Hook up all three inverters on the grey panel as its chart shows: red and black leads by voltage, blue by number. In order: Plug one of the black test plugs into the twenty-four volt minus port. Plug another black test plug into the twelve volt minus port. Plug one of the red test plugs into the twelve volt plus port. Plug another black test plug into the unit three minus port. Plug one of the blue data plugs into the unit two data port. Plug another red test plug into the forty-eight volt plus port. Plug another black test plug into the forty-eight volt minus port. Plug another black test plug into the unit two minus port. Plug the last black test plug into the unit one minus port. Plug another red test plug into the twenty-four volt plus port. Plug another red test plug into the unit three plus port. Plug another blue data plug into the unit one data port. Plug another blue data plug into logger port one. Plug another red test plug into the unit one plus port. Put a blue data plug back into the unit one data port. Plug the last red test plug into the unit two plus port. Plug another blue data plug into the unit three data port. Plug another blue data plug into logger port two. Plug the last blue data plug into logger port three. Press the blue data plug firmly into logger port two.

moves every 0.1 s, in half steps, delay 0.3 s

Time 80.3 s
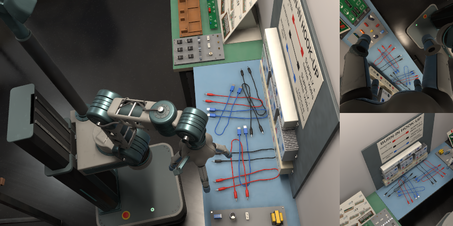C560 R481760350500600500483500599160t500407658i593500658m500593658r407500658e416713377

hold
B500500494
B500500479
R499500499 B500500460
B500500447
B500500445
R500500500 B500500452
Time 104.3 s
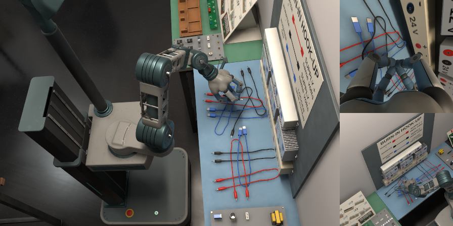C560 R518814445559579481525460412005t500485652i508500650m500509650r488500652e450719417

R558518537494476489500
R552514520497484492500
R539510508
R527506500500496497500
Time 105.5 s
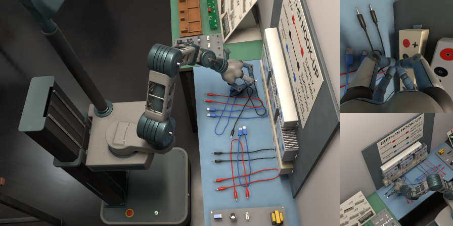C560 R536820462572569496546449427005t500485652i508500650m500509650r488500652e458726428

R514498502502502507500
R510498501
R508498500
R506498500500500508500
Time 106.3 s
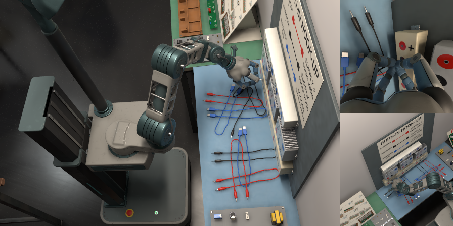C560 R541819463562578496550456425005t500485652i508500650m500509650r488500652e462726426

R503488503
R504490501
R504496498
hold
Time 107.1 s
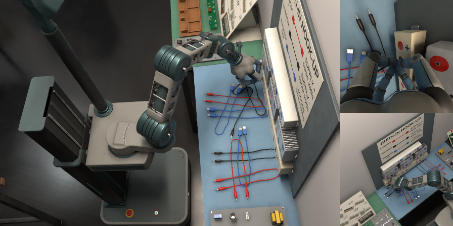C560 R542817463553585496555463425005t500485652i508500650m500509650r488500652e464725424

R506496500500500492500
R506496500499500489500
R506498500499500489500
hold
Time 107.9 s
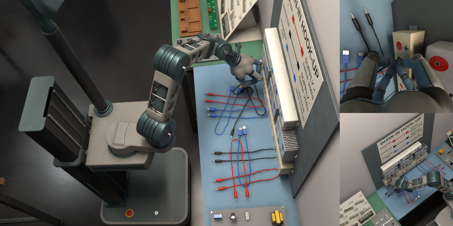C560 R543817463557582496552459425005t500485652i508500650m500509650r488500653e464725425

R504498498
R506498500
hold
R507496501t500518488m500475480r530500476
Rt500512493i484500489m500483488r522500484
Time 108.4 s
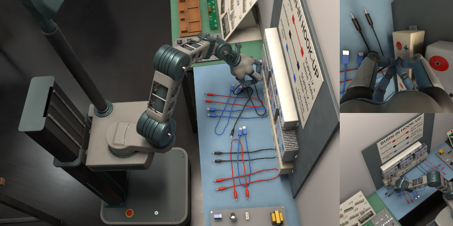C560 R543817463558582496553459425005t500485652i508500650m500509650r488500653e464725425

Rt500501501i501500501m500500501r505500498
R503496500t500492505i514500507m500513507r491500504
R499500499500500494500t500491505i515500507m500514507r488500505
R490508499500498476500t500491504i515500506r487500505
R479514500501494452500t500496502i513500505r490500504
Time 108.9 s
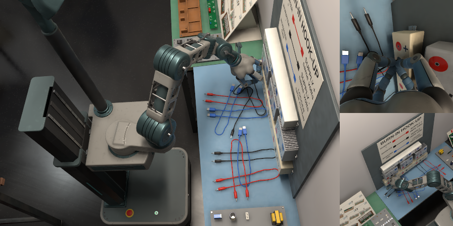C560 R543817463558582496552459425007t500484653i510500651m500511651r487500653e464725425

R470522497500492429500t500499500i512500504r497500501e461544567
R464524497499490418500t500501500i504500502r501500500e457590610
R468522503498488419500i498500499
R475518507495490431500i496500499
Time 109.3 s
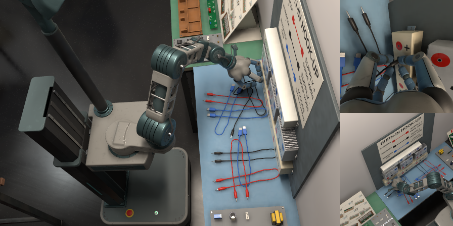C560 R541818463575566498543448426029t500475658i525500658m500523657r474500658e458728431

R485512505498494458500i496500499
Rt500506500i494500500m500495500r506500500
R500500497500500494500i494500500
R504500498t500506500i494500500m500495500r506500500
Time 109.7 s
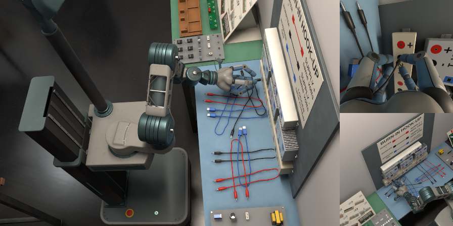C560 R536822463598522503517431430028t500476658i525500658m500524657r476500658e451752452

Rt500506500i494500500m500495500r506500500
Rt500506500i494500500m500495500r506500500
R501498499t500506500i494500500m500495500r506500500
R503498500t500506500i494500500m500495500r506500500
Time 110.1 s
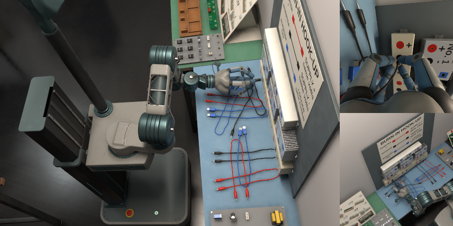C560 R536822463598518503515431429018t500482658i520500658m500519658r481500658e451754452

Rt500506500i494500500m500495500r506500500
Rt500507499i494500499m500495500r507500499
R501498501t500508499i493500499m500499500r507500499
R503498500t500508496i490500495m500490495r511500494
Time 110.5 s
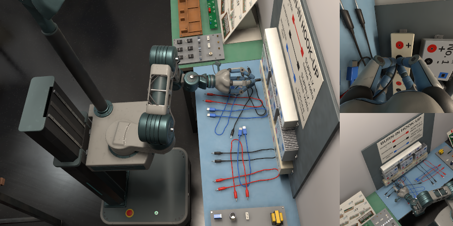C560 R536821463598517503515431429005t500489659i513500658m500513658r488500659e452754452

R510498498t500520487i472500481m500472482r529500481
R518500498t500530477i458500465m500457466r543500464
R521500498t500534474i455500459m500453460r547500458
R524502497
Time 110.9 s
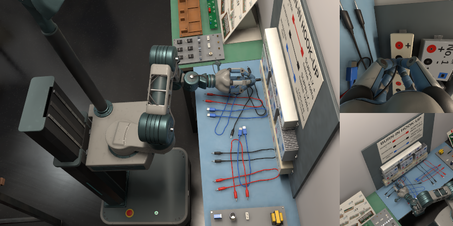C560 R536821463598517503515431429002t500492659i510500659m500513659r490500659e452754452

R525502496
R520502496
hold
hold
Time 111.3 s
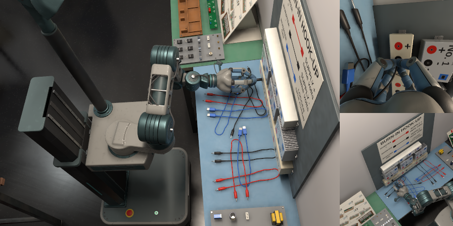C560 R538821463598517504515431430000t500494658i508500657m500512658r491500659e454754452

R513500495
R506500497t500532475i457500461m500455461r545500459
R501500499t500522483i468500474m500465473r534500472
R500500497t500500495i493500492m500489491r509500491
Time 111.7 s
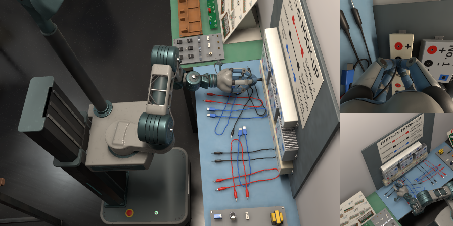C560 R538821463598517504515431430000t500494658i508500657m500512658r491500659e454754452

R497500497t500484500i513500499m500509499r489500498
R491496498500500503500t500493500i506500500m500501500r495500499
R482488499499500516500t500483502i518500502m500514502r483500501
R477480501498500528500i513500501m500511501r487500501
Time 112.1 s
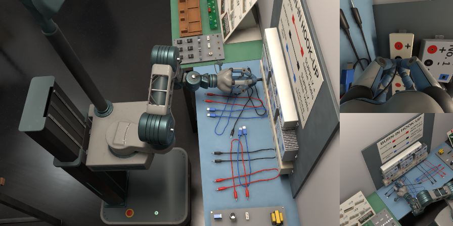C560 R538821463598517503514431429004t500490655i511500656m500513656r489500656e453754452

R476480500497498524500t500492500i509500500r490500500
R476482500494496516500i503500500r497500500
R469482504488494513500
R459478509480488519500
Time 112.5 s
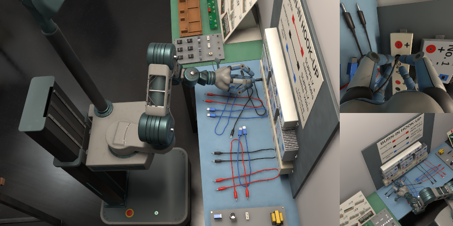C560 R534818463595531504524433430031t500474657i526500657m500525657r475500657e451741445

R447480517469478528500
R443486524462470536500
R443498532455458543500
R448510539454448547500
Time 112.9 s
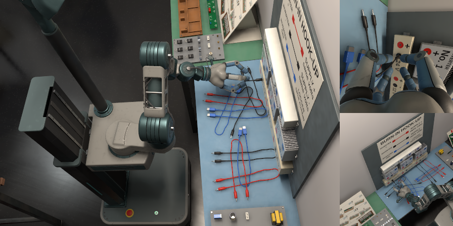C560 R525815465589544507540428444033t500474657i526500657m500526657r474500657e447729436

R461516543458440549500
R477518546463434547500
R501518547470428545500
R525520547477424544500
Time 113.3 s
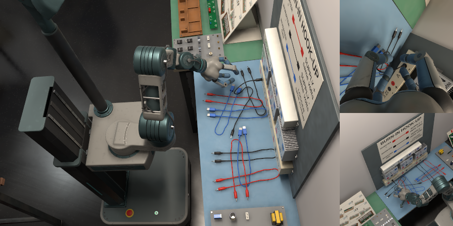C560 R514817473567573516575435487033t500474657i526500657m500526657r474500657e448719421

R550522543488420540500
R564524542495420538500
R565520532501428531500
R558518526507440525500
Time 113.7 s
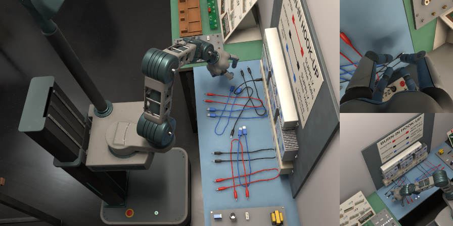C560 R516822483530592527583461541033t500474657i526500657m500526657r474500657e460721419

R542514516508458518500
R529510510506472511500
R514506505503486506500
hold
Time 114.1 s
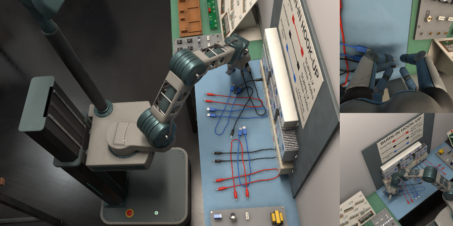C560 R526825489499594534564474573033t500474657i526500657m500526657r474500657e480733423

R503502500503500500500
hold
hold
hold
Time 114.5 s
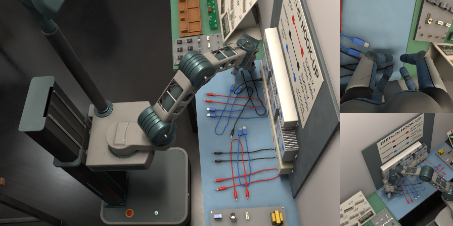C560 R528826490494593536560475576033t500474657i526500657m500526657r474500657e483736424

R504516496508502500500
R510534492517506499500
R512548490521508498500
R510550492520506499500
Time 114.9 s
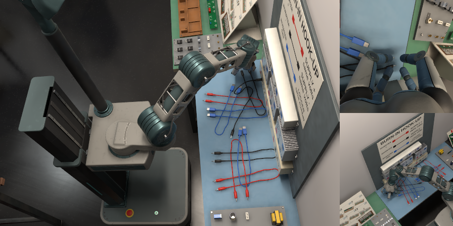C560 R528827490495592538560473575033t500474657i526500657m500526657r474500657e484737423

R504542496513502498500
R503530497506502500500
R499516499
Rt500498501
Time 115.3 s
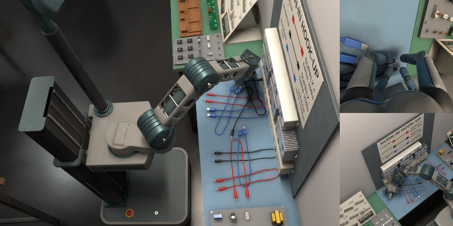C560 R530837488497587549562463569033t500474657i526500657m500526657r474500657e487741419

Rt500502499i493500497m500493497r506500498
Rt500512494i477500489m500478489r521500490
Rt500521488i465500478m500465478r534500479
R501504501t500521488i467500478m500467478r532500478
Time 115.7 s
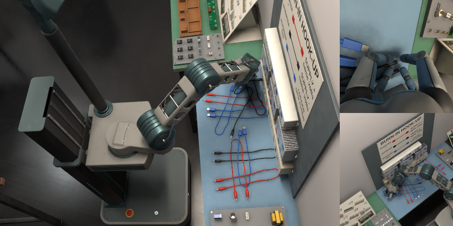C560 R530837488497587550563462568029t500477656i525500657m500525657r476500656e487741419

Rt500513494i484500491m500484491r520500488
Rt500506498i493500497m500492497r512500494
Rt500503499i498500499m500497499r507500496
R500502500t500504499i495500498m500495498r509500495
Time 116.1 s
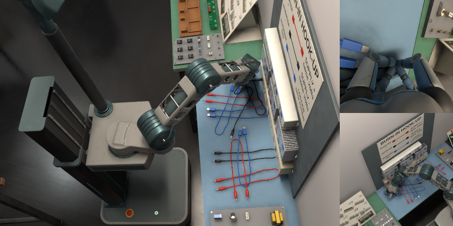C560 R530839488497587550563463568005t500485652i508500649m500509650r488500652e488741419

R500504500t500508497i490500494m500490494r514500492
Rt500511494i485500490m500485490r518500488
R500506500t500514492i482500487m500481487r522500485
Rt500516490i479500484m500478484r526500481
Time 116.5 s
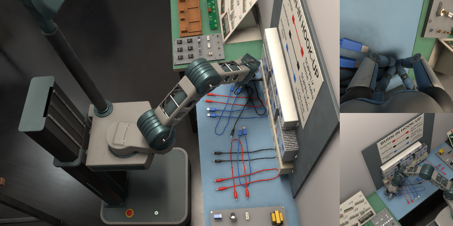C560 R530838488497587550563463568007t500484653i510500651m500511651r487500653e488741419

R500504500t500518488i476500480m500475480r529500477
R500500500t500519487i474500479m500474479r531500475
R500496500i475500479
R499492501t500517489i477500482m500477482r528500478
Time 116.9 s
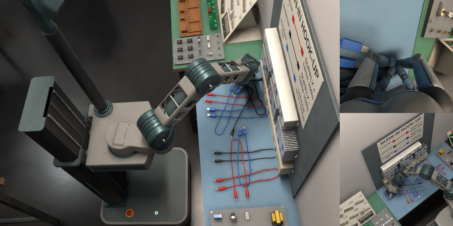C560 R530838488498587550563462568005t500485653i508500650m500509650r488500653e488741419

R499482501t500513493i484500489m500483489r522500485
R499470501t500507496i491500494m500490494r514500491
R500464500t500504498i496500497m500495497r509500494
R500466500
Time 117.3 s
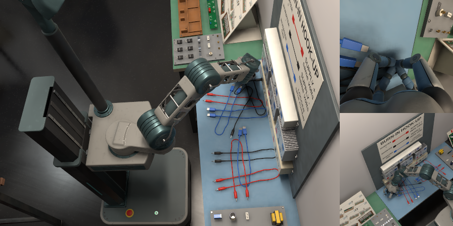C560 R530837488497587550563463568005t500485653i508500650m500509650r488500653e487740419

R499476499
R500488500
hold
hold
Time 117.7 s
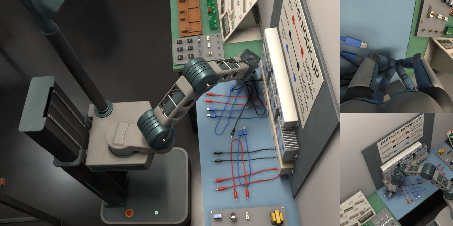C560 R530830488498587550563463568007t500485653i510500651m500511651r487500653e485737418

hold
hold
hold
hold
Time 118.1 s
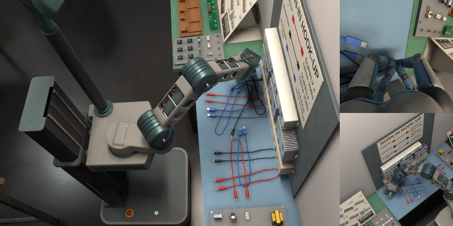C560 R530830488497587550563463568007t500485653i510500651m500511651r487500652e485737418

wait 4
R492492485497508500500
R483484468493520499500
R473470440490536499500e439446458
R462462420487550499500t500506497i492500495m500491495r511500493
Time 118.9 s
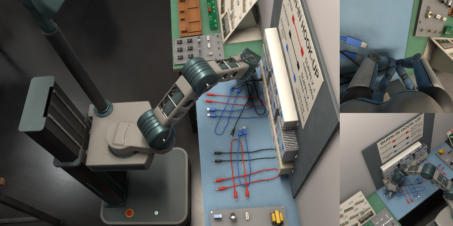C560 R529830488498587549564463567007t500485653i510500651m500511651r487500652e484736417

R456454400487560496500t500509495i488500492m500487492r516500490
R451452393488566495500t500514493i482500489m500482488r521500486
R455454389491568492500t500516491i479500486m500478485r525500483
R465460390497570489500t500519488i476500482m500475481r528500479
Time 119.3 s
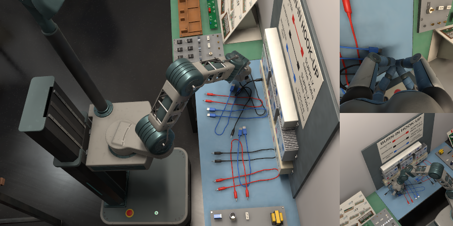C560 R523822472515590541582466545006t500485653i509500650m500510651r488500652e468723407

R488476394502574486500t500522486i473500478m500472478r531500475
R512492398506578481500r531500475
R535508399510582477500
R551518403517580472500i474500479e507506507
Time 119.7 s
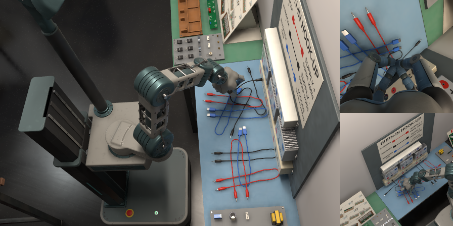C560 R516814449539588526592460500006t500484653i508500650m500510651r488500652e448714393

R557522414521572471500e525518520
R558520428523562469500e528524528
R556518456519544474500
R554516479513530482500
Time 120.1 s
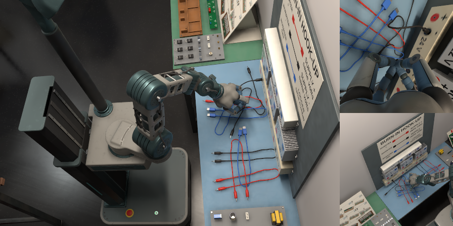C560 R525816430561579509573449454006t500485653i507500650m500509651r489500652e446714392

R543512491509518490500
R528508499505510494500
R514502499501504496500t500520488i477500482m500475481r528500478
Rt500515491i483500488m500481487r522500485
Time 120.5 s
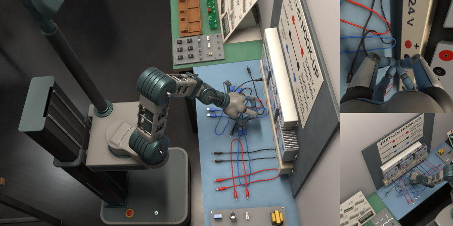C560 R537820421573568498547448429006t500485653i507500650m500509651r489500652e454720399

Rt500510495i490500494m500488493r515500491
Rt500507497i495500497m500493496r510500494
hold
hold
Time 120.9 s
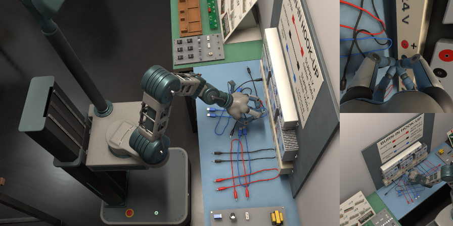C560 R539820421574567497544447427006t500484653i508500651m500510651r488500653e456720401

hold
hold
hold
hold
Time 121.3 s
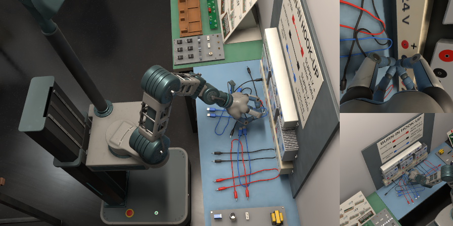C560 R539820421574567497544447428007t500485654i509500651m500511652r488500653e456720401

hold
R508500500500510508500
R516500501502518515500
R516498504501516514500t500508496i491500494m500490494r513500492
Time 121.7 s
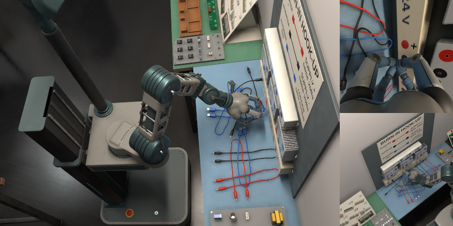C560 R539820421574567497544447428007t500485654i509500651m500511652r488500653e456720401

R511498502500510508500t500506497i493500496m500492495r511500493
R510498501
R508498500500502503500
R506496500502502513500
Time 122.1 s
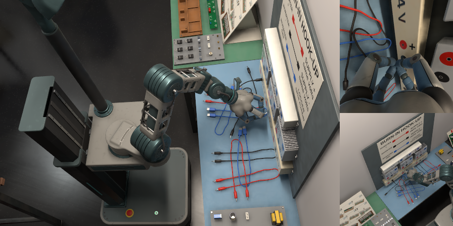C560 R541820421568573490541452423007t500485654i509500651m500511652r488500653e458721402

R506492500504502522500
R508490500504500528500t500508496i491500494m500490494r513500492
R508490500505498527500
R507488501504500517500t500511494i487500491m500485491r517500489
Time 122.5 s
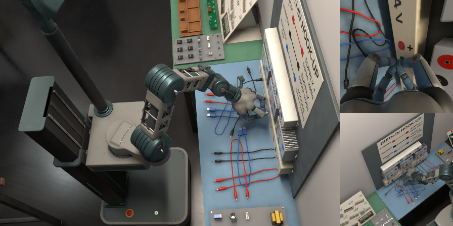C560 R543819421561579490544456421007t500485654i509500651m500511652r487500653e459720400

R504486501t500514492i483500488m500481487r522500485
Rt500516490i480500485m500478484r525500481
R508492500t500519488i477500482m500474481r529500478
Rt500522486i474500479m500471477r532500474
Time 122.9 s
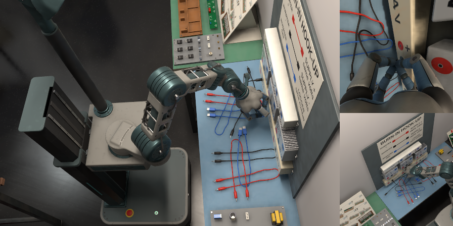C560 R543818422550586492550464421006t500485654i508500650m500510651r488500653e460720398

R508498500
R510498501501502496500
R509498502500502492500
R509498502498502490500
